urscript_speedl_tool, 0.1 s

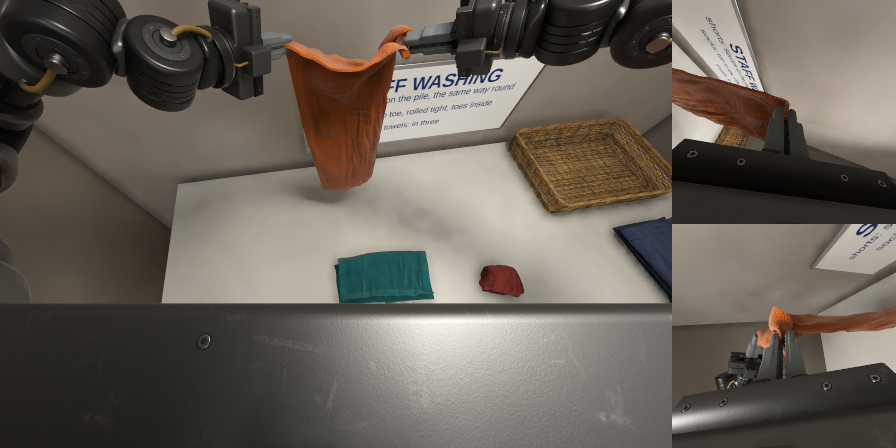R 129 246 465, -84 34 43, 43 90 13, 6. L -87 246 462, 54 29 79, 17 -96 24, 3. Base. Head 0 63. Camera 818, 0 89 45, 100 0 0

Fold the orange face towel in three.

speedl(in_tool([0.000, 0.000, 0.000, 0.00, 0.00, 0.00]), a=5) # right
rq_move(246) # right
speedl(in_tool([0.000, 0.000, 0.000, 0.00, 0.00, 0.00]), a=5) # left
rq_move(255) # left
set_base([0.000, 0.000, 0.00])
set_head([0.00, 0.00])
